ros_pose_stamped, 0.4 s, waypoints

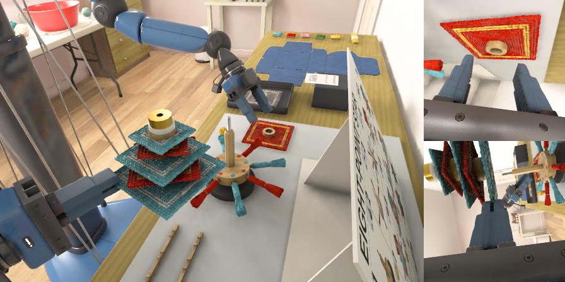R 428 -289 207, 49 87 0, 0 0 -100, 3. L 558 170 65, 62 -34 -71, 48 88 0, 54. Base. Camera 664 -502 473, -28 75 -59, 95 31 -6
right_pose: {position: {x: 0.4284, y: -0.2895, z: 0.2073}, orientation: {x: -0.684, y: 0.178, z: -0.179, w: 0.684}}
right_gripper: {position: 0.0027}
left_pose: {position: {x: 0.5582, y: 0.1702, z: 0.0654}, orientation: {x: 0.231, y: 0.895, z: -0.095, w: 0.371}}
left_gripper: {position: 0.0539}
base: {forward: 0.0000, left: 0.0000, turn_left: 0.000}

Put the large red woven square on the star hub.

right_pose: {position: {x: 0.4279, y: -0.2897, z: 0.2078}, orientation: {x: -0.683, y: 0.177, z: -0.180, w: 0.685}}
right_gripper: {position: 0.0003}
left_pose: {position: {x: 0.5883, y: 0.1549, z: 0.0336}, orientation: {x: 0.234, y: 0.894, z: -0.096, w: 0.370}}
base: {forward: -0.0001, left: 0.0000, turn_left: 0.000}
